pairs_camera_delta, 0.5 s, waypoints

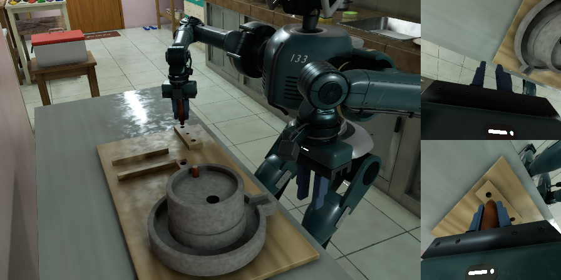R -100 -85 1304, 3 88 48, 99 3 -11, 26. L 176 100 664, 4 88 48, -56 -38 74, 23. Base. Camera 637, -3 -88 -48

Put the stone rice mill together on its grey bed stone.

R: position x=+14 y=+40 z=-195 rotation rx=-0.3 ry=+0.0 rz=-0.1 grip=-26 | L: position x=+0 y=+0 z=+0
